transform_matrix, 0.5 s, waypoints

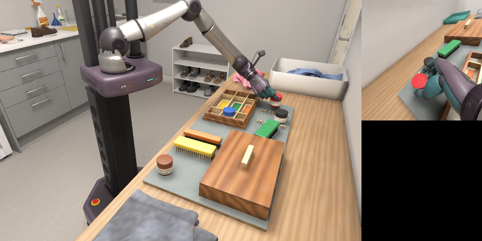R 455 588 886, 55 55 -63, 71 -71 0, 29, tips 15 15 124, 14 75 125, 6 44 63, -10 41 56, -22 41 51. Base. Camera 963 -409 1359, -66 55 -51, 64 77 0
matrix: 0.445 0.709 0.547 0.455 0.449 -0.705 0.549 0.588 0.775 0.001 -0.632 0.886; gripper: 0.029; thumb: 0.015 0.015 0.124; index: 0.014 0.075 0.125; middle: 0.006 0.044 0.063; ring: -0.010 0.041 0.056; little: -0.022 0.041 0.051
base: 0.000 0.000 0.000

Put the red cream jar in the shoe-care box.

matrix: 0.445 0.708 0.548 0.455 0.449 -0.706 0.548 0.588 0.774 0.002 -0.633 0.889; gripper: 0.014; thumb: 0.016 0.034 0.121; index: 0.017 0.058 0.122; ring: -0.010 0.042 0.056; little: -0.021 0.041 0.051
